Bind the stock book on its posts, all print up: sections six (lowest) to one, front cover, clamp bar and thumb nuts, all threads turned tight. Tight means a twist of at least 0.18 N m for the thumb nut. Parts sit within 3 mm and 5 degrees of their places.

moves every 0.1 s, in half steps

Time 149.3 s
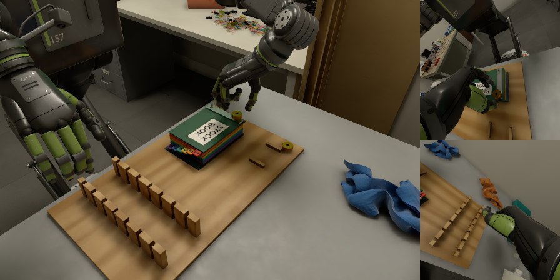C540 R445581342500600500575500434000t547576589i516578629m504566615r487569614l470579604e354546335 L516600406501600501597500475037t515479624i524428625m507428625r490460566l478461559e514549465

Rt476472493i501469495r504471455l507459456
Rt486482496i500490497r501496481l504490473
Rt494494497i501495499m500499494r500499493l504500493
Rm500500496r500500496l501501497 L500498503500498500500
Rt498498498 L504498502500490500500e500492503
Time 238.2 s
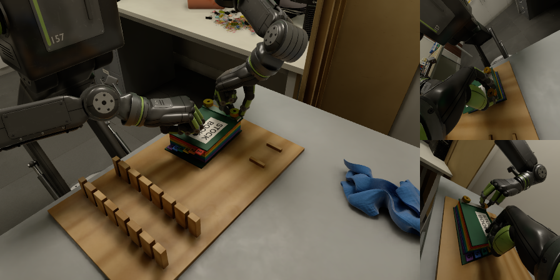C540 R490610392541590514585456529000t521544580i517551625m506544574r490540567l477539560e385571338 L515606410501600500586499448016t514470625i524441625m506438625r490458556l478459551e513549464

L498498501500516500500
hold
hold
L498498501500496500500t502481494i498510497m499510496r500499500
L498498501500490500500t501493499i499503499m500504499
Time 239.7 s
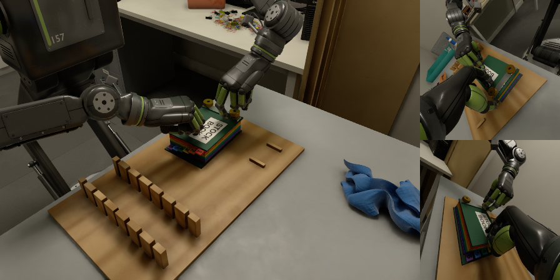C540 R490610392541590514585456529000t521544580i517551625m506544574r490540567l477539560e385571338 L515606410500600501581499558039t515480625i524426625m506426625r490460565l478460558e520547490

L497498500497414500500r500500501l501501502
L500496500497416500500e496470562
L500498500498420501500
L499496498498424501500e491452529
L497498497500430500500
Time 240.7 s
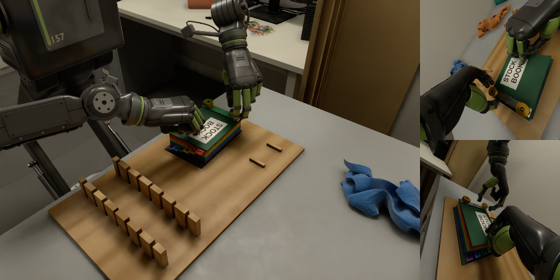C540 R490610392541590514585456529000t521544580i517550625m506544574r490540567l477539560e385571338 L515605410500600500464500593038t515480625i524426625m506427625r490460566l479461559e517531504

L499498496500426500500
L500498497500418500500
L499498498500414500500e497492433
L497498497500412500500
L497498497500412500500
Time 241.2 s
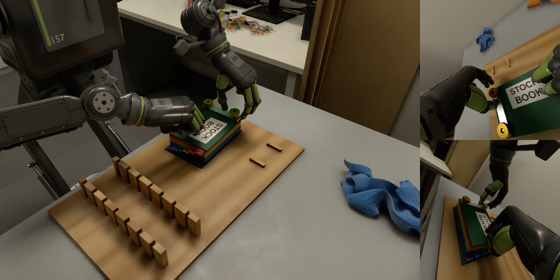C540 R490610392541590514585456529000t521544580i517551625m506544574r490540567l477539560e385571338 L515605410500600500410500543038t515480625i524426625m506427625r490460566l479461559e517531490

L499500498500412500500e487494416
L498500501500412500500
L497498500500414500500
L497500500501422502500e482510434
L499500498501434502500
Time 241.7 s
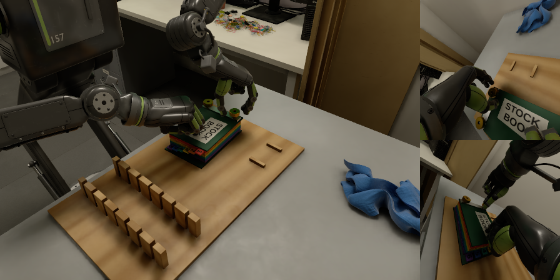C540 R490610392541590514585456529000t521544580i517551625m506544574r490540567l477539560e385571338 L515605409500600500405500469038t515480625i524426625m506427625r490460566l479461559e513531471

L500498500500450500500
R497514497 L498498501500466500500
L498500501500482500500
hold
hold
hold
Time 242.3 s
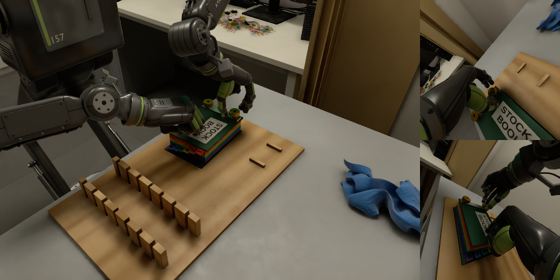C540 R490610392541590514585456529000t521544580i517551625m506544574r490540567l477539560e385571338 L515605409500600500414500449038t515480625i524426625m506427625r490460566l479461559e512533465

L504500502t500494500i500505500m500505500
L505500503501500502500
Lt500494500i500505500m500505500
Lt500495500i500505500m500505500
Lt500495500i500505500m500505500
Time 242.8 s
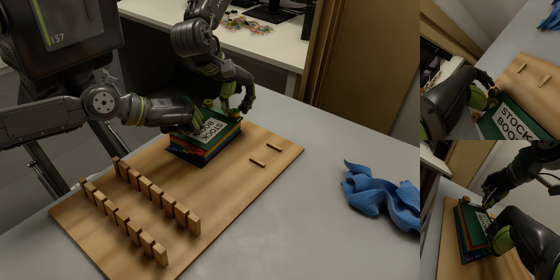C540 R490610392541590514585456529000t521544580i517551625m506544574r490540567l477539560e385571338 L516606410500600500414500449025t515474625i524433626m506433626r490460566l479461559e512534466

Lt500500499i500505500m500505500
Li500506500m500505500
L501500502500502500500i500506500m500505500
L500500500500510500500i500506500m500501500
L498498501500522500500i500506499
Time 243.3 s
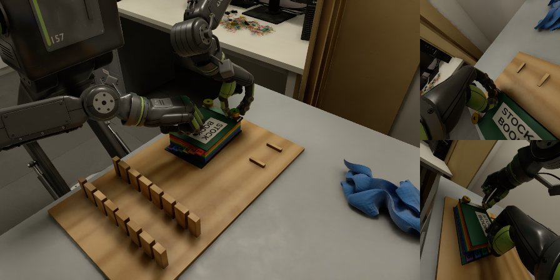C540 R490610392541590514585456529000t521544580i517551625m506544574r490540567l477539560e385571338 L516606410500600501412500453020t515475624i524441626m506438626r490460566l479461559e512533466

L498498501499540498500t501494499i499503499m500504498
L498498501499554498500t501485496i498506497m500508496r500500497l500499498e508484533
L498498501500564500500t501485497m500508497l501500497
L498498501500572500500t500484496i499508497r500500497l501500497
L500496503500576500500t499482495i499509497m499508497r500500497l501499498
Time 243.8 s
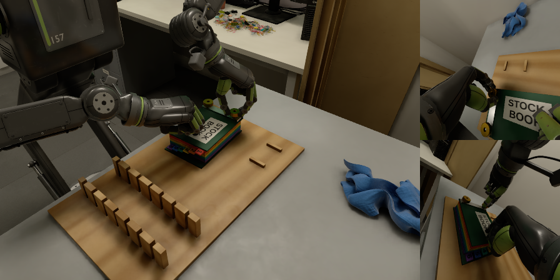C540 R490610392541590514585456529000t521544580i517551625m506544574r490540567l477539560e385571338 L516606410500600501400500507017t517472624i524441625m507440625r490460563l479461556e515531476

L500496503500576500500t499480494i498511496m499510496r500500497l501500498e514496570
L500498503500576500500t499478493i498512496m499511495l500500498
L500496503500576500500t499477492i498512495m500512495r500500497l500500498
L500496506500576500500l500500498e505504573
L501498504497576500500r500499497l500499498
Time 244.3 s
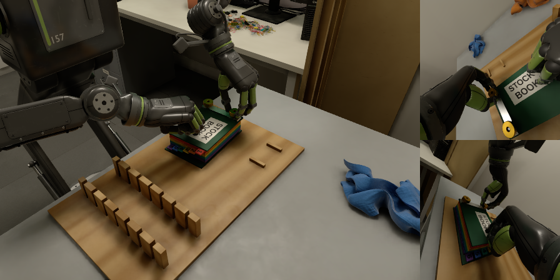C540 R490610392541590514585456529000t521544580i517551625m506544574r490540567l477539560e385571338 L515606410500600501429499570016t517471624i525441625m507439626r490460559l479460553e518531494

L501496504498576501500
L502496506500576500500e497500545
L502498506500570500500t498479493r500499499l500499499
L504496505500564500500
L504496505498560501500
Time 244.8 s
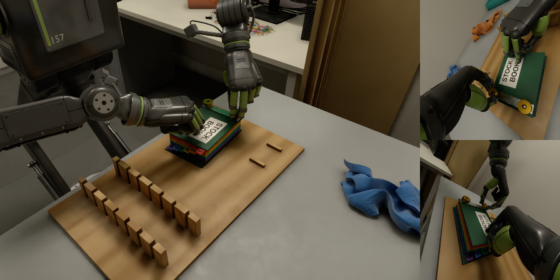C540 R490610392541590514585456529000t521544580i517551625m506544574r490540567l477539560e385571338 L515606410500600501486499599016t517471624i525440625m507439626r490458557l478459552e517532504

L505496503498560501500t497479492i497513495m498513493r499499499l500499499
L505496503500562500500
L505498503500566500500
L505498503500572500500
L505496503500576500500
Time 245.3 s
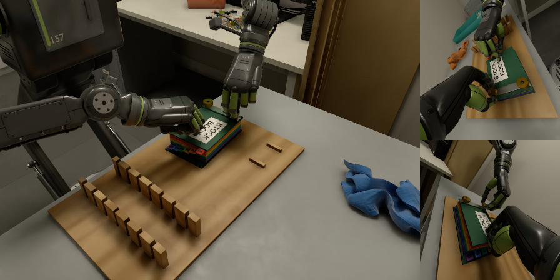C540 R490610392541590514585456529000t521544580i517551625m506544574r490540567l477539560e385571338 L515606410500600501546499589015t516469623i525440625m505439625r490458556l478458551e519542503

L504496505500576500500
L503496503501576502500t498481494i496515495m501514494r500499500e503520442
L504498502501578502500
L503498503500578500500
L503498503500576500500e492510427
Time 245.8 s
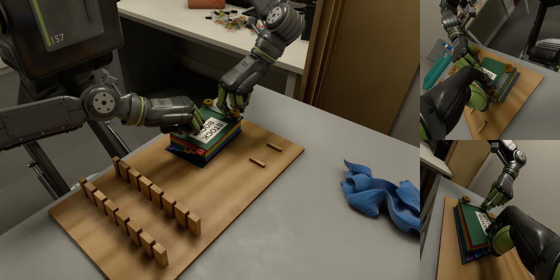C540 R490610392541590514585456529000t521544580i517551625m506544574r490540567l477539560e385571338 L515606410500600500593500537016t512470623i524441626m507438626r490457556l478458551e520549488

Ri500499499 L503498503502576499500
L503498503502576499500t503480493i497513495
L503498503503576500500e480500425
L503498503503576500500
L501498502502570499500t505479493
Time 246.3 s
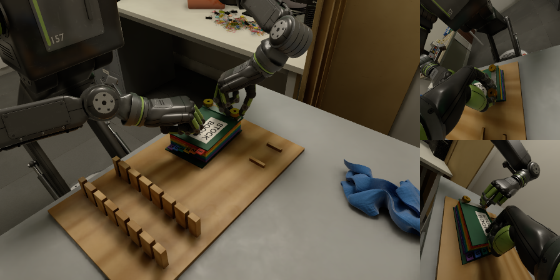C540 R490610392541590514585456529000t521544580i517551625m506544574r490540567l477539560e385571338 L515606410500600500595500468016t512470623i524442625m507438626r490457556l478458551e516549469

L500498503500560500500
Ri500498499 L500498503500546500500e487494464
L500498503502532499500t504482494i498510496m499513494
L500498503502516499500t504486496i498508497m499511496r500500499
Lt504483495i498509497m499512495
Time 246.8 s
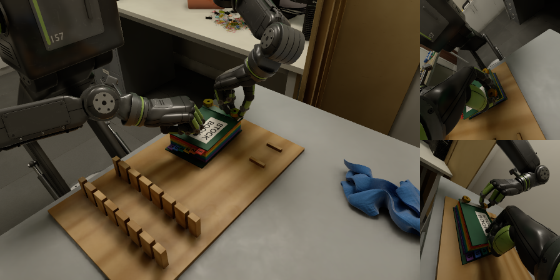C540 R490610392541590514585456529000t521544580i517551625m506544574r490540567l477539560e385571338 L515606410500600500581500441016t513472624i524442625m506439625r490457556l478458551e512549462

R497516497 Lt504480494i497510496m499513495
Lt504477492i497511495m499514494
R496514495 Lt503483495i498509497m500510496
L501498502500496500500t501494499i500503499m501503499
L501498502500490500500t500501500i501499500m501498500
L501496502502480499500t500503500i500497500m500497500
L500496503502470499500t501505500i500495500m500496500
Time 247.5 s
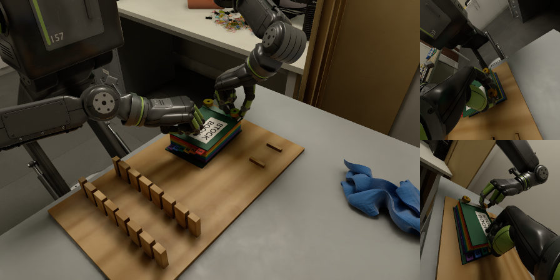C540 R490610392541590514585456529000t521544580i517551625m506544574r490540567l477539560e385571338 L515606411500600500585500447020t513473624i525440625m506436626r490457556l478458551e513549463

L498496501500454500500t502511500i501485500m500489499r500502504l500502504
L500496500498440501500t502506501i499486500m500488499r500501503l500501503e517500541
L500498500500428500500t501503500i499491500m500493499r500502507l501502506
L500498500500418500500i499498500m500499500r500501504l501500503
L499496498498412501500t500499500m500502500l500500503e520494581
